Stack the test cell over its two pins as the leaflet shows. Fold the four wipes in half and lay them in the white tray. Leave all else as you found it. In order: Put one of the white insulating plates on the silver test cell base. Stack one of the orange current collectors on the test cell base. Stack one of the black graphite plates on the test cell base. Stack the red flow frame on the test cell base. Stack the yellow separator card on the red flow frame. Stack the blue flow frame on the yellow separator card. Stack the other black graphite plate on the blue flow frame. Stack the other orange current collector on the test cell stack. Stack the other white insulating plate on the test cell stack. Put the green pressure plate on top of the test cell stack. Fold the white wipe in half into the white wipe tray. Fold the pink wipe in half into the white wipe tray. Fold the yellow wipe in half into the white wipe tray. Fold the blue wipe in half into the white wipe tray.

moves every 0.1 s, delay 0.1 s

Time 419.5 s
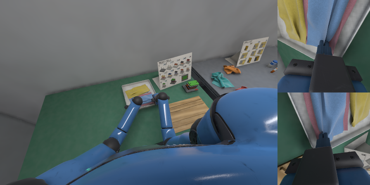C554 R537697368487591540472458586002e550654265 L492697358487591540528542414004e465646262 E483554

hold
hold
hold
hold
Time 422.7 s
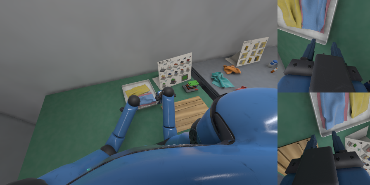C554 R543678357490595530471469590051e550654266 L489678339491595530529531410050e461649254 E483554

R497498493 L479498485
R496497490500500500506 L472497480500500500505
R494497487 L468497477
R493497486501499500506 L466497477501500501506
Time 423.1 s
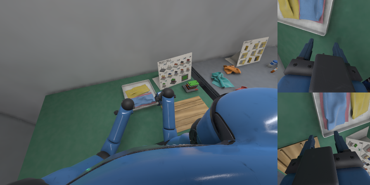C554 R542677353490595530471469590061e550654264 L479677332491595530529531410062e457652248 E483554

R494496486 L466497477
R494496485500500501506 L466497476500499501505
R494497485 L466497476
R494497485501500500505 L466497477501500500505
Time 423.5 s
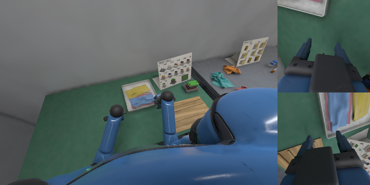C554 R539676347489595531471468590073e551654258 L464676321490595531529532410073e450654235 E483554

R493496485 L466497477
R493496485501500500506 L466497476500500501505
R494496485 L466497476500500501500
R494497486500500501504 L467497477501500501505
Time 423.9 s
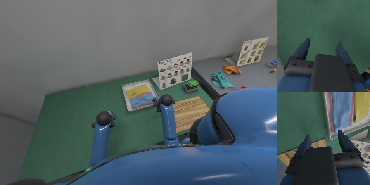C554 R537674340490594532471466589084e552654251 L449675311490594532529533410083e448654222 E483554

R494497488 L468497478
R495497490500500500500 L470497479
R497498492 L476497484
R498499495 L483498489
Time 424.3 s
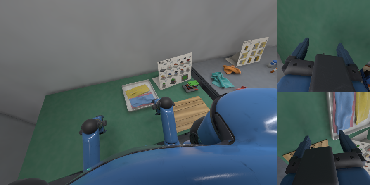C554 R534673335489594532471466589088e553653246 L436673301490594532529534410088e450653211 E483554

L491499495
L496500498500499501503
R500500500
L500500500500500500500
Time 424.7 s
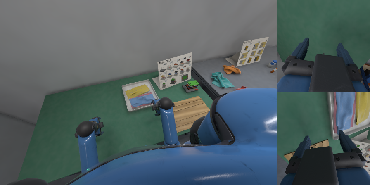C554 R534673334489594532471466589088e554653245 L432673299489594533529534411088e452652209 E483554

hold
hold
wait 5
R500500500501500500500
hold
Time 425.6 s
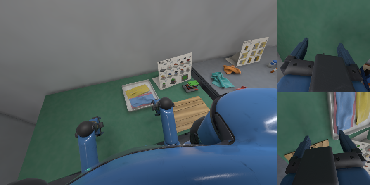C554 R534673334489594532471466589088e554653245 L432673299489594533529534411091e452652209 E483554

hold
hold
hold
hold
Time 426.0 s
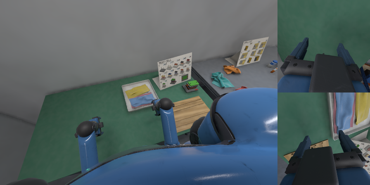C554 R534673334489594533471465589088e554653244 L432673299489594533529534411091e452652209 E483554

hold
hold
hold
hold
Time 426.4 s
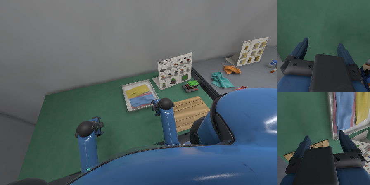C554 R534673334489594533471465589088e554653244 L432673299489594533529534411091e452652209 E483554

done
